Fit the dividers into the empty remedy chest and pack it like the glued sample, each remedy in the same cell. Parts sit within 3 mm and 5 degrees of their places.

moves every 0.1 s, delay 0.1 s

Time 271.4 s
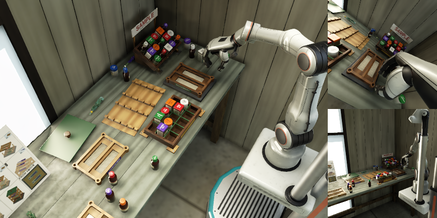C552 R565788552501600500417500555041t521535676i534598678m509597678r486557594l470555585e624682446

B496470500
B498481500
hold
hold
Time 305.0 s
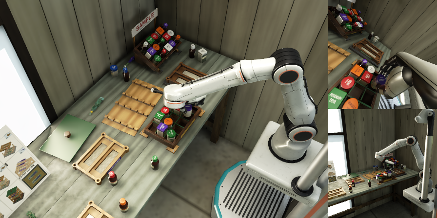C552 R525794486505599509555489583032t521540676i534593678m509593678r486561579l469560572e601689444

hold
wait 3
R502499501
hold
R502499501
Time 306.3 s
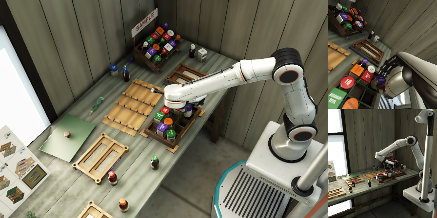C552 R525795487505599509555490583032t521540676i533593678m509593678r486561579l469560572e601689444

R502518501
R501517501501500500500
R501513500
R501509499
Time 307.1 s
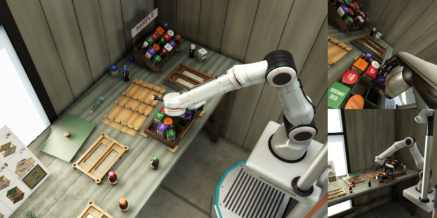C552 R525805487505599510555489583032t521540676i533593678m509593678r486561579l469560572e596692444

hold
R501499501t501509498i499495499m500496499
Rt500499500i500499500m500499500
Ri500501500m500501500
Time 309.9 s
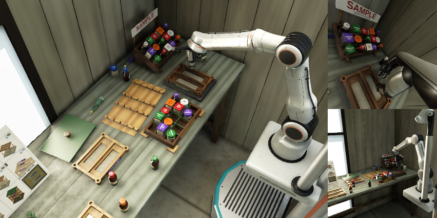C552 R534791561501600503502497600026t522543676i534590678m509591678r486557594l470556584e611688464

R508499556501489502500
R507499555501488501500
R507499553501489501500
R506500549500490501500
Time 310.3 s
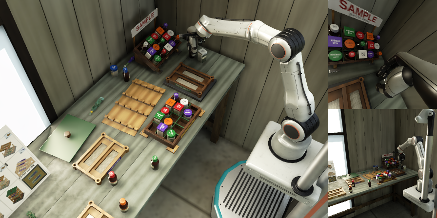C552 R537790585501600501484499599026t522543676i534590678m509591678r486557594l470556584e609693477

R506502543500491501500
R504506531501494501500
R502510517502497501500
R500509505
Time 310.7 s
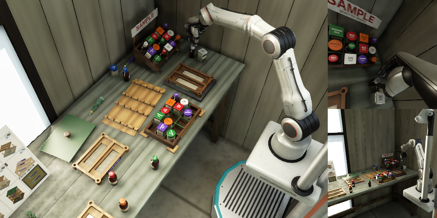C552 R539792604501600499471501596026t522543676i534590678m509591678r486557594l470556584e608701490

R501504500
hold
R500499500
hold
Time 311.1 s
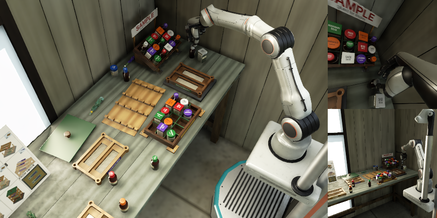C552 R540794606500600500470500596026t522543676i534590678m509591678r486557594l470556584e608702491

R500501499
R500504498
R500508498
R500513499
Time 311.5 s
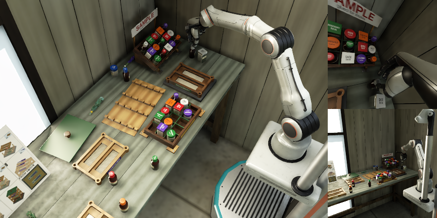C552 R539795606500600501471500596026t522543676i534590678m509591678r486557594l470556584e607702491

R500513499
R501510498
R501505499
hold
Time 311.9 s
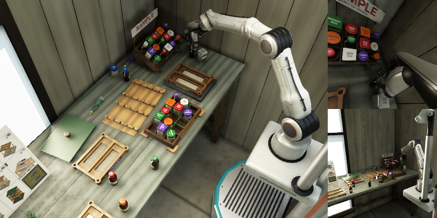C552 R539801605500600500470500596026t522543676i534590678m509591678r486557594l470556584e607703492

hold
Rt500502500i500496500m500497500
Rt500504500i500494500m500495500
Rt500504500i500494500m500495500
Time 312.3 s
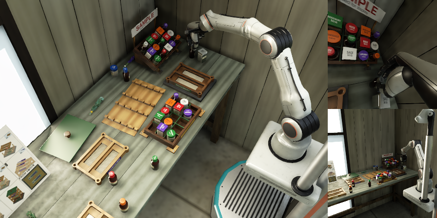C552 R539802605500600501471500596025t522543676i534589678m509590678r486557594l470556584e606704492

R500499499t500504500i500493500m500495500
Rt500499500i500493500m500495500
Ri500498499m500494500
Rt500502500i499496499m500499500
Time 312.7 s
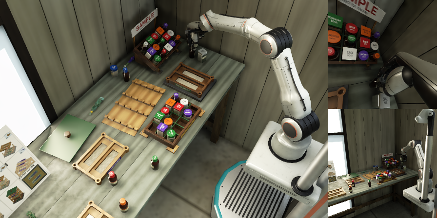C552 R539802605500600501471499596016t521546677i534582679m509584678r486557594l470556584e606704492

Rt501511497i499496498m500499498r500500498l500500499
Rt501516496i499493498m500497497r500500496l500500496
Rm499495497r500500496l501500496
R501498499i498492498r500500496l501501496
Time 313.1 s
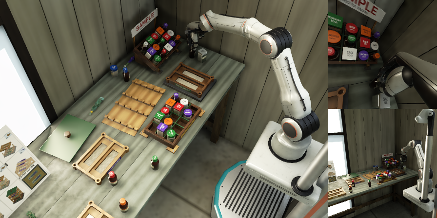C552 R539802605500600501471500596013t521547676i534581679m509583678r486557592l470556583e606704492

R501494499t502512497r499500496l501501496
R501488499r499500496
R500479499t502513497i498492497r500501496l500501497
R500474499r500501496l500501497
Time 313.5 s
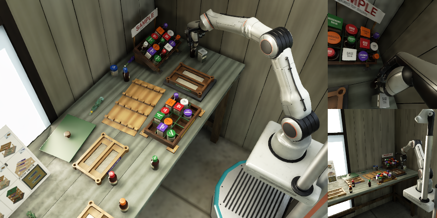C552 R539800605500600501471500596013t521547676i534581679m508583677r486557586l470557578e607703491

R500477499t502515496i498491497m500494498r500501496l500501497
R501484499t503516495i498490496m500493497r499501497l500501497
Rt503517494r500501497
R500497500i498489496r500502498l500501498
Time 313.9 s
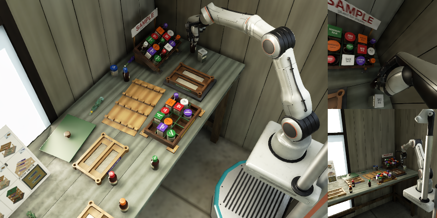C552 R539791605500600501471499596012t521548677i534581679m508582678r486558582l469558574e608701490

Rt502517495
hold
Rr499502499
hold
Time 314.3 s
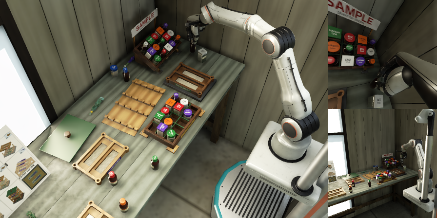C552 R539790605500600501471500596012t521548676i534580678m509582677r486560580l469559572e608701490

R501499498
hold
R500498498
hold
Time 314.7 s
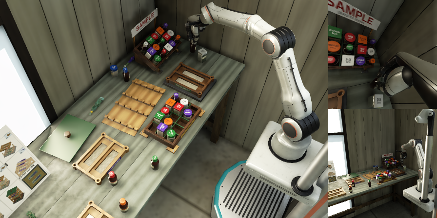C552 R539790605500600501471499596012t521548676i534580678m509582677r486561579l469559572e608701490

hold
hold
R500493499
R500485497500499500500
R498473491500497500500
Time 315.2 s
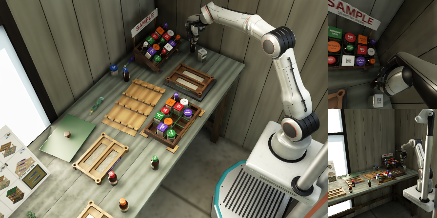C552 R539790605500600501471500596012t521548676i534580678m509582677r486561579l469559572e608701489

R494468483500495500500
R488473469500491500500
R484484457500487500500
R482492452500486500500
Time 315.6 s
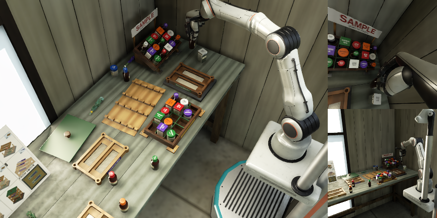C552 R536778597500600501463499593012t521548676i534580678m509582678r486561579l469559572e610696483

R481496450499485501500
R481499449499484501500
R482499449499484500500
R481499448499484500500
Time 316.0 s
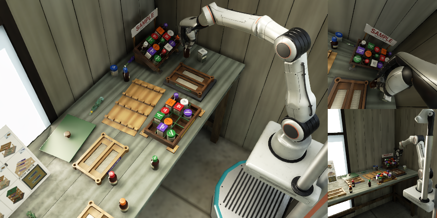C552 R527776576500600502443498582012t521548676i534580678m509582677r486561579l469559572e614690472

R481499450499484501500
R481499449498484501500
R481499449498484501500
R480499449499484501500
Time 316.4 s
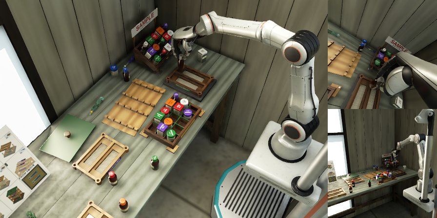C552 R519776554500600502424498565012t521548676i534580678m509582678r486561579l469559572e618686463

R481499450499484501500
R481499450498484500500
R481499449498484500500
R481500449498485501500
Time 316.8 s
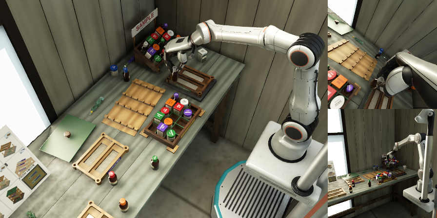C552 R510776531499600502411499545012t521548676i534580678m509582678r486561579l469559572e620684457

R480499449498485501500
R481499450499484501500
R481499450499484501500
R481499450498484501500
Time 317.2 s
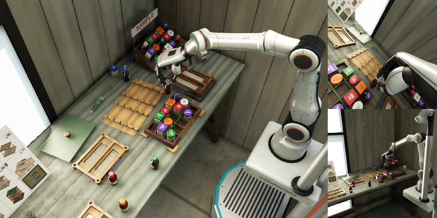C552 R501776509499600501403499523012t521548676i534580678m509582678r486561579l469559572e620684453

R480499450498484501500
R480499449499484501500t503517495
R481500450499484500500
R484505456498486500500
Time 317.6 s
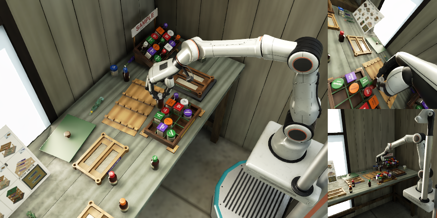C552 R492776487498600501400498498012t521548676i534580678m509582677r486561579l469559572e617684451

R486512463498489501500
R491519476498493501500
R496523489499496501500
R500521497
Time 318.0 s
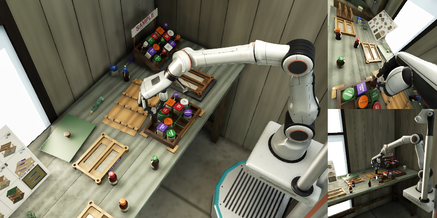C552 R485781470499600500402499482012t521548676i534580678m509582677r486561579l469559572e611686451

R501515500
R501507501
hold
hold
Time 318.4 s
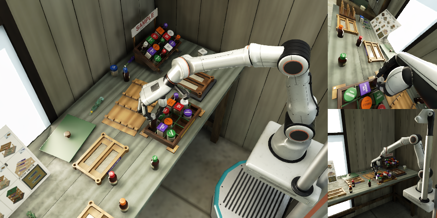C552 R485789469499600500402498480012t521548676i534580678m509582677r486561579l469559572e609686452

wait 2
R502499501
hold
R502498501
hold
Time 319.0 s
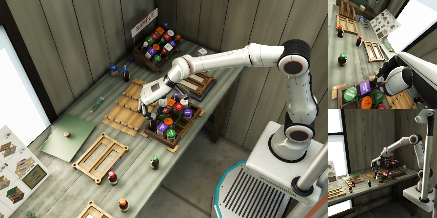C552 R485789470498600499402498480012t521548676i534580678m509582677r486561579l469559572e609686452

hold
hold
R501502500
R501507500
R501514500
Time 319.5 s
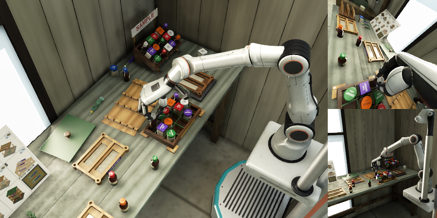C552 R485789470498600500402498480012t521548676i534580678m509582677r486561579l469559572e609686452

R501518500
R501517500
R502514500
R502509500
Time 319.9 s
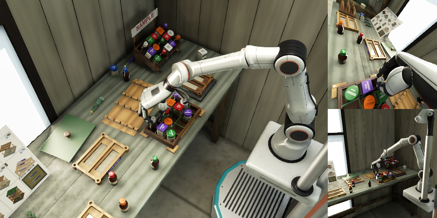C552 R485797470499600499402498480012t521548676i534580678m509582677r486561579l469559572e606688453

R501505501
R501502501
Rt502513496i498491497m500495498
Rt501504499i499497499m500498499
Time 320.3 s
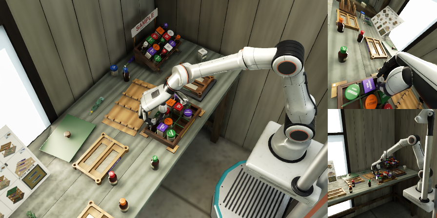C552 R485800470498600499402498480012t521548676i534580678m509582677r486561579l469559572e605688453

Rt500499500i500501500m500501500
Rt500499500i500502500
Rt500498500i500502500m500502500
Rt500498500i500502500m500502500
Rt500497500i500502500m500503500
Rt500499500
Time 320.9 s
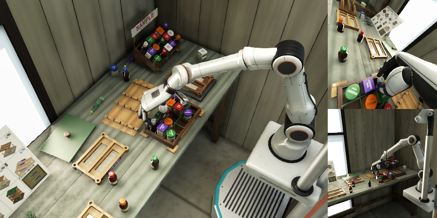C552 R485800470498600499402498480018t521545676i535584679m509585678r486561579l469559572e605688453

Rt500501500
Ri499504500r500499502l500499502
Rr501497509l500497507
Ri499502499r501498506l500498505
Rm500501500r501496506l501498508
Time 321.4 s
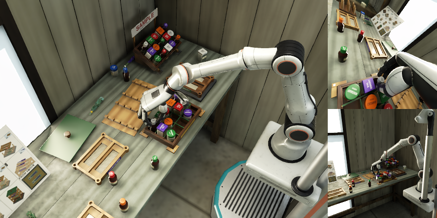C552 R485800470498600499402498480021t521545677i534588679m509587678r486559582l468558575e605688453

R501498500r500497505
R501492500l501499506
R501485499t500498500i500503500m500503500r499500503
R500476497r499501502l501500502
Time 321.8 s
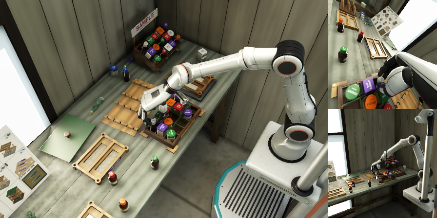C552 R485799470498600499402498480021t521545677i533587678m509588678r487555590l469555583e605688453

R496471492t500498500m500502500
R489478480500501500500r500501502
R481490468500502499500
R475497460500503499500
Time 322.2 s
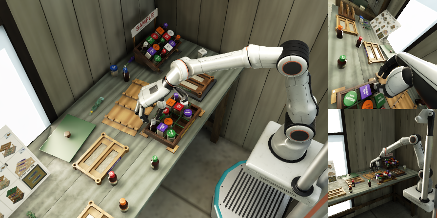C552 R482789466498600499402498481026t521543677i533590678m509590678r486556593l470555585e608687451

R473498456501503500500
R472498454501503501500
R472498453500503501500
R472499455500503501500
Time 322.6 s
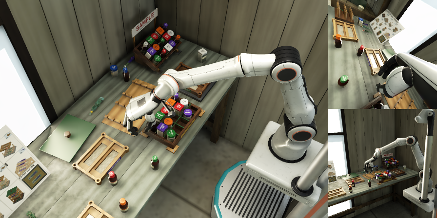C552 R470788447500600500401500486026t521543676i534590678m509590678r486557593l470555585e600690446

R472499454500503501500
R473499455500503501500
R472499455500503501500
R472499454500503501500
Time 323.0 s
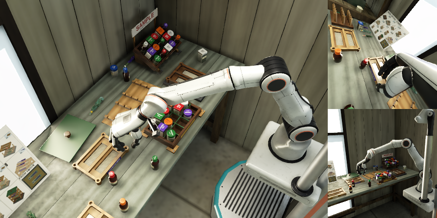C552 R457788427500600501400500491026t521543676i534590678m509590678r486557594l470555585e589696439

R473500456500503501500
R477505463
R483511472499501501500
R491513485499501501500
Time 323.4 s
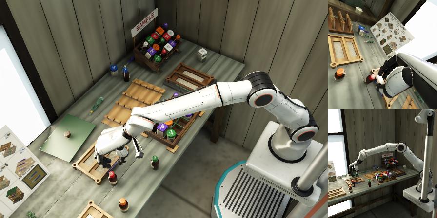C552 R445789408501600501400501495026t521543676i534590678m509590678r486557594l470555585e578705431

R498512495
R501506499
hold
hold
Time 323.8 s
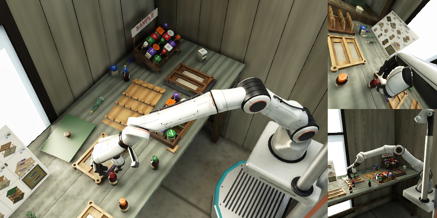C552 R442795403500600501400500496026t521543676i534590678m509590678r486557594l470555585e575709429

hold
R501503501
R501507501
R501511501
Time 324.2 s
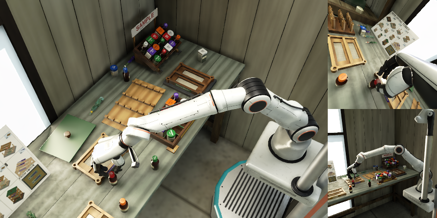C552 R442796403500600500400500496026t521543676i534590678m509590678r486557594l470555585e575709429

R501512501
R502511501
R501507501
R501502501
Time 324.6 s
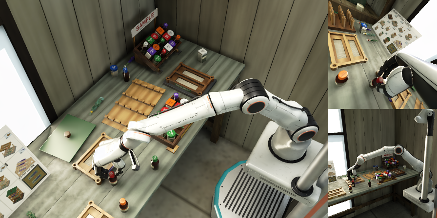C552 R442801404500600500400500496026t521543676i534590678m509590678r486557594l470555585e574710429

hold
hold
Rt500502500i500498500m500498500
Rt500505500i500496500m500495500
hold
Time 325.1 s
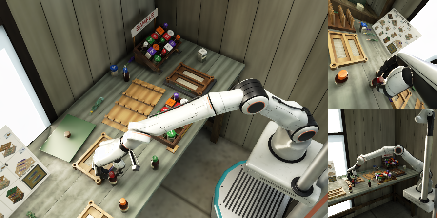C552 R442802404500600500400500496024t521544676i534589678m509589678r486557594l470555585e574710429

Rt500504500i500496500m500495500
Rt500504500i500496500m500495500
Rt500499500i500496500m500495500
Rt500501500i500499500m501500500
